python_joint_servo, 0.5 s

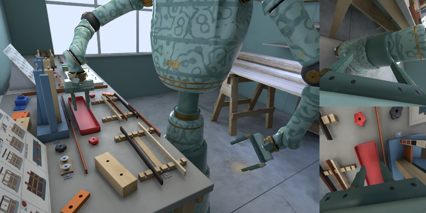R joints 48 54 -82 97 83 -79 0, 375 -302 909, 0 0 -100, 94 -35 0, 40. L joints 1 45 -111 57 -112 -62 38, -7 276 739, 30 -72 -62, -45 -68 58, 110. Torso joints 502. Base. Camera 768 444 1258, -72 -58 -39, -64 77 4
right.servo_j([0.842, 0.943, -1.429, 1.700, 1.447, -1.382, 0.008])
right.gripper.move(0.040)
left.servo_j([0.013, 0.791, -1.937, 0.989, -1.948, -1.080, 0.664])
left.gripper.move(0.110)
torso.move(0.502)
base.move(0.000, 0.000, 0.000)

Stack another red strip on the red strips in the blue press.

right.servo_j([0.965, 0.598, -1.419, 1.413, 1.534, -1.529, 0.076])
left.servo_j([0.012, 0.791, -1.936, 0.988, -1.948, -1.081, 0.665])
